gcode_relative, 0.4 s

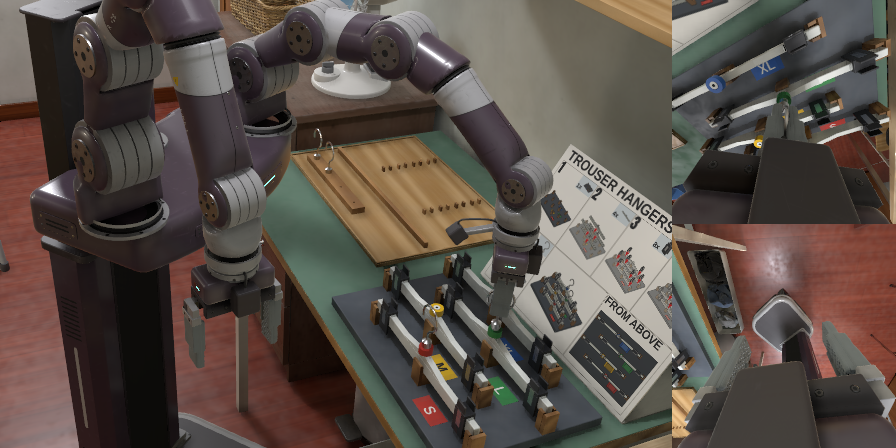R 311 -279 211, 0 0 -100, -52 -85 0, 94. L 572 84 138, 0 0 -100, 27 -96 0, 7. Base. Camera 780 -980 931, -36 76 -53, 89 46 6

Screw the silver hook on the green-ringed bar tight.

T2 G91 G1 X0.7 Y0.1 Z-0.1 A-0.1 B-0.1 C-45.2 S0.0
